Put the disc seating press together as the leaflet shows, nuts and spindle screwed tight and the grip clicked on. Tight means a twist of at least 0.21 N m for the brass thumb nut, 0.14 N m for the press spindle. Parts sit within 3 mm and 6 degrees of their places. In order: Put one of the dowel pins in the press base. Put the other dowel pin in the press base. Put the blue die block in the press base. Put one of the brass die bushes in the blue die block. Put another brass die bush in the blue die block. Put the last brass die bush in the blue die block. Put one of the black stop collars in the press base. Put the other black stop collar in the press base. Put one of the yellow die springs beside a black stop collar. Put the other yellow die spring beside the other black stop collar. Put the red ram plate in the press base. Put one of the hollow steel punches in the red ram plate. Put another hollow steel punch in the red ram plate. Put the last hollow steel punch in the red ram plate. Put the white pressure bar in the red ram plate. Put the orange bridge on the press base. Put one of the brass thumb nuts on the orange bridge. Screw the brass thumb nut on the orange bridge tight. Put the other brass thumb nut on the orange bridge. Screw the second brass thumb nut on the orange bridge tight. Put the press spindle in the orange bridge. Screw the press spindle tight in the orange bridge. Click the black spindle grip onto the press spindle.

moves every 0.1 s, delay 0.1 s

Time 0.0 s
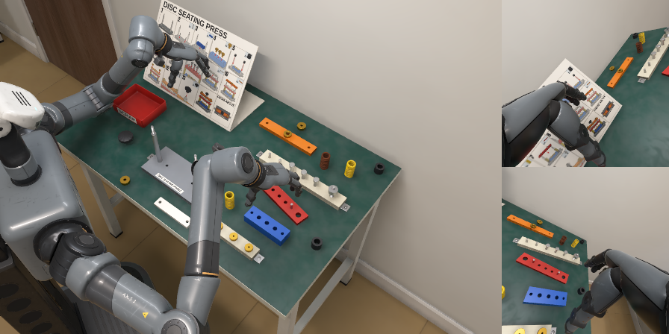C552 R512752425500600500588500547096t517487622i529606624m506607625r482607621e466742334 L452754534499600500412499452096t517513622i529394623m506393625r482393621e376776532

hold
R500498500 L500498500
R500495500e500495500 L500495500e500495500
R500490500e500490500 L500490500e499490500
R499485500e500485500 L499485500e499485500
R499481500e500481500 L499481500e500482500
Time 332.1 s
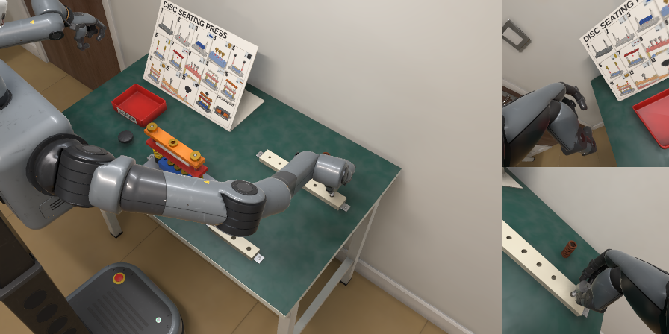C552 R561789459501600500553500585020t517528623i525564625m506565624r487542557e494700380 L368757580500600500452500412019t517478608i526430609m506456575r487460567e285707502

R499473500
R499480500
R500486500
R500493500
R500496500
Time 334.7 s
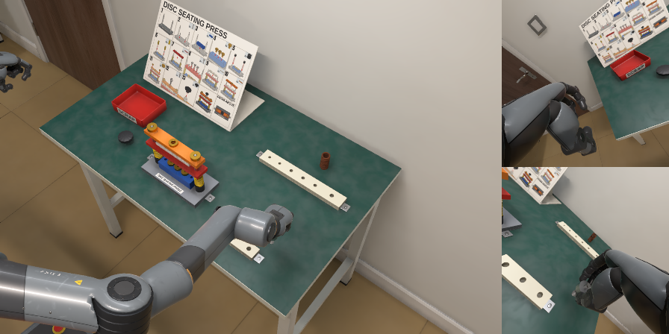C552 R514777410501600500553499585020t517528623i525564625m506565624r486543556e448694328 L321757531500600500452500412019t517478608i526430609m506456575r487460567e238707453

hold
hold
R496492501
R493486506500499500500
R488482514500497500500
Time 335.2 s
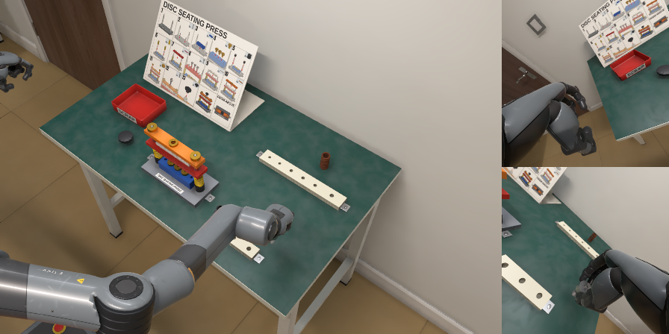C552 R513775411501600500553500585020t517528623i525564625m506565624r486543556e448692327 L321757531500600500452500412019t517478608i526430609m506456575r487460567e238707453

R481481520500496500500
R473479527500495500500
R468478531500493500500
R465478533500492500500
R465479535500492501500e502493510
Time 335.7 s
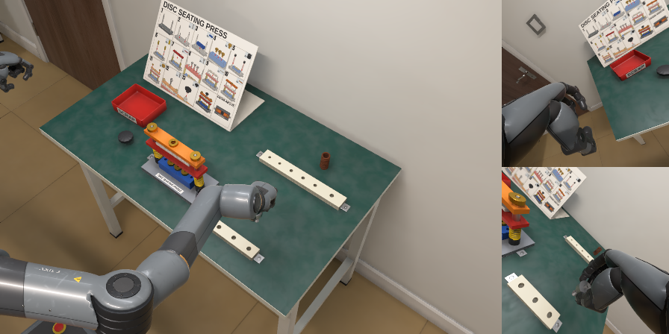C552 R500765425501600500544499590020t517528623i525564625m506565624r486543556e449689328 L322757531500600500452500412019t517478608i526430609m506456575r487460567e238707453

R465480535500491501500e503492514
R465480535500491500500
R465481534500491500500
R464481535500491500500
R464482535500491500500
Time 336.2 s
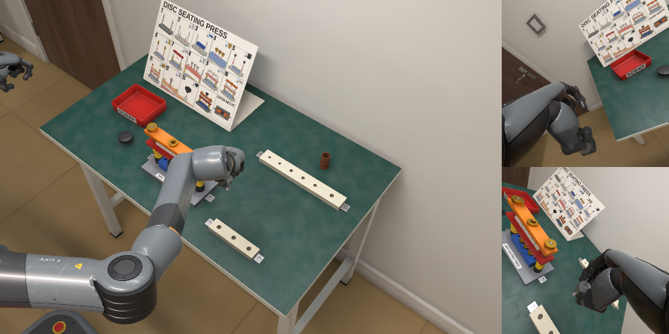C552 R481754443501600500529500596020t517528623i525564625m506565624r486543556e450687337 L322757531500600500452500412019t517478608i526430609m506456575r487460567e238707453

R464482536500491501500
R465483536500491501500
R464486536500492500500e498498527
R464489536500492500500e497497531
R465492535500493500500e495500530
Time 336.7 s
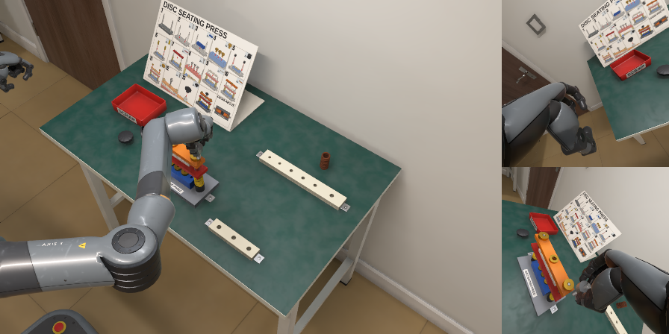C552 R461746463501600500513500599020t517528623i525564625m506565624r486543556e449686352 L322757532500600500452500412019t517478608i526430609m506456575r487460567e238707453

R468497532501494500500e494504528
R472502528501495500500e493505525
R479509520500496500500e494505522
R486513513
R493512506
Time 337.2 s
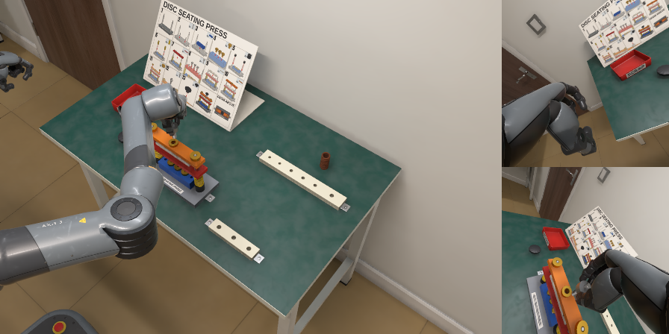C552 R446747477501600500503500600020t517528623i525564625m506565624r486543556e446689364 L321757532500600500452500412019t517478608i526430609m506456575r487460567e238707453

R498509502501500500500
R500506500
R500503499
hold
hold
